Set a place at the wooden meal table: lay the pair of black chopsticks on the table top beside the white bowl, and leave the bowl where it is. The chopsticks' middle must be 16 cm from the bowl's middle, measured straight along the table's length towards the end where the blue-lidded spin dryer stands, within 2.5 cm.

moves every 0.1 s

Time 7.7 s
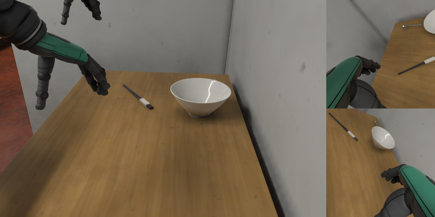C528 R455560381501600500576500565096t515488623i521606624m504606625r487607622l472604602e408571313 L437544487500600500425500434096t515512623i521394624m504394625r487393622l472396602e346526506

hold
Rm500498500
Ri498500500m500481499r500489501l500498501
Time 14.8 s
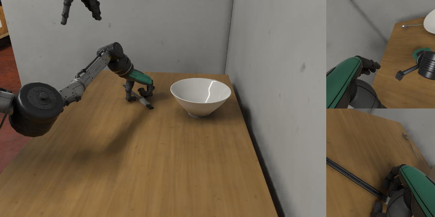C528 R482615484500600501586499551017t517524606i517569607m506543574r490540566l478539560e432575391 L437544487500600500425500434096t515512623i521394624m504394625r487393622l472396602e346526506

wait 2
Rt500502500i500498501
Rt500505500i500496501
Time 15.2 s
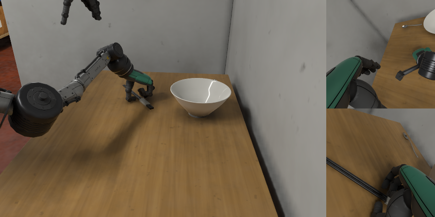C528 R482615484500600501586499551017t517524606i517569607m506543574r490540566l478539560e432575391 L437544486500600500425500434096t515512623i521394624m504394625r487393622l472396602e346526506

hold
R499503499i501496501
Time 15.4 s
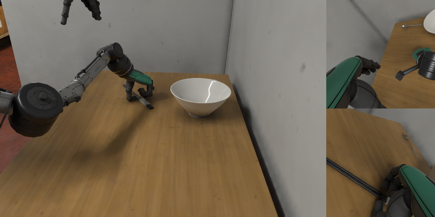C528 R482615484500600501586499551012t517528606i517566607m506543574r490540566l478539560e432575391 L437544487500600500425500434096t515512623i521394624m504394625r487393622l472396602e346526506

Ri501496501
Rt500502501i500496501
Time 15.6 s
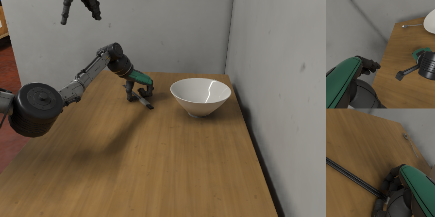C528 R482615484500600501586499551010t517529606i518564607m506543574r490540566l478539560e432575391 L437544487500600500425500434096t515512623i521394624m504394625r487393622l472396602e346526506

Rt501502501i500496501
Rt501503501i500496501
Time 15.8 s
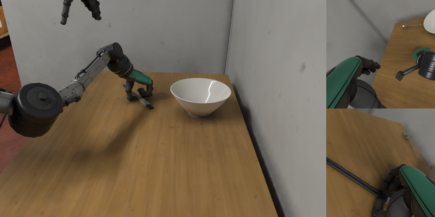C528 R482615484500600501586499551007t517530606i518562607m506543574r490540566l478539560e432575391 L437544487500600500425500434096t515512623i521394624m504394625r487393622l472396602e346526506

Rt501504500i501496501
Ri500495501
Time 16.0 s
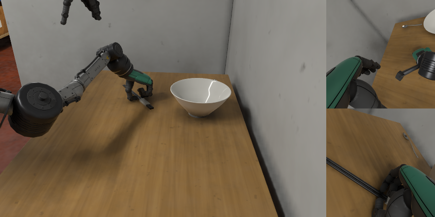C528 R482614484500600501586499551004t517532607i518559608m506543574r490540566l478539560e432575391 L437544486500600500425500434096t515512623i521394624m504394625r487393622l472396602e346526506

Rt500503500i500495500
Rt500499500i499500500
Rt500501499i500499499m500500499r500501499l501500499
Rt501503498i501497498m500500497r500500497l501500497
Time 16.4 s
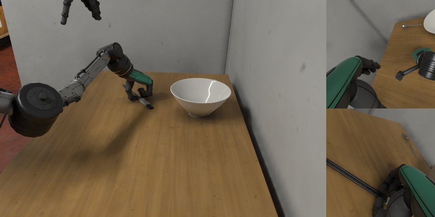C528 R482615484501600501586499551002t517533606i518558607m506543574r490540566l478539560e432575391 L437544487500600500425500434096t515512623i521394624m504394625r487393622l472396602e346526506

hold
Rt500503499m500500497r500500497l501500497
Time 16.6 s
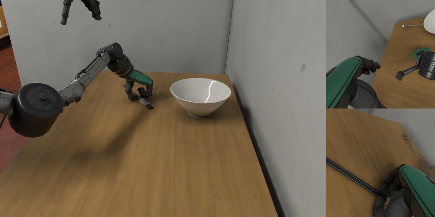C528 R482615484501600501586499551002t518534606i519558607m506543572r490540564l479539558e432575391 L437544487500600500425500434096t515512623i521394624m504394625r487393622l472396602e346526506

Ri500496499m500500497r500500497l500500497
Rm500500497r500500497
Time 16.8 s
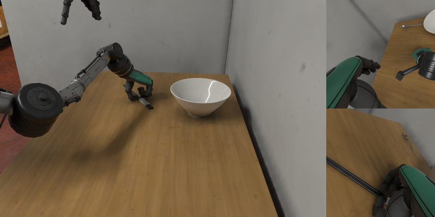C528 R482615484501600501586499551002t518534606i519558607m506543571r490540563l479539556e432575391 L437544486500600500425500434096t515512623i521394624m504394625r487393622l472396602e346526506

Rm500500497r500500497l500500498
hold
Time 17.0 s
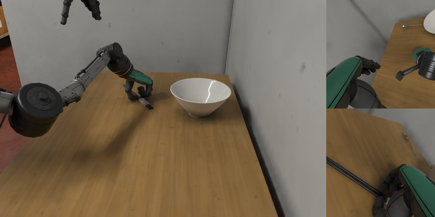C528 R482615484501600501586499551002t518534606i518558607m506543568r491540560l479539554e432575391 L437544487500600500425500434096t515512623i521394624m504394625r487393622l472396602e346526506

R500501499m500500497r499501498l500501498
R499498499
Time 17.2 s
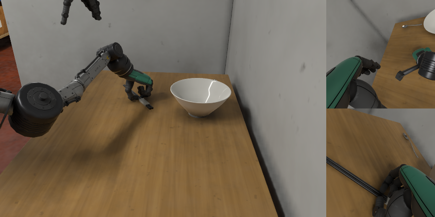C528 R482615484500600501586499551002t518534606i518558607m507543566r490540559l479540553e432575391 L437544487500600500425500434096t515512623i521394624m504394625r487393622l472396602e346526506

R500493499
R500489499m500501499r500502499l500501499
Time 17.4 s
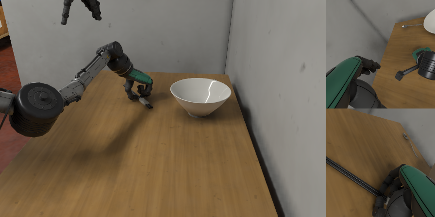C528 R482613484500600500586500551002t518534606i518558608m507543565r490540558l478540553e432575391 L437544487500600500425500434096t515512623i521394624m504394625r487393622l472396602e346526506

R501484499
R500482498
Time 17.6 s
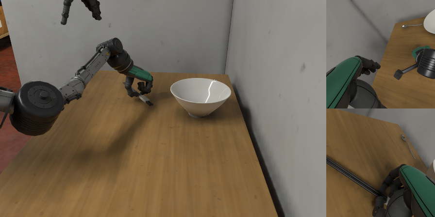C528 R482610483500600500586500551002t518534606i518558608m507544565r490542558l478541552e432574391 L437544487500600500425500434096t515512623i521394624m504394625r487393622l472396602e346526506

R501479498
R502478497
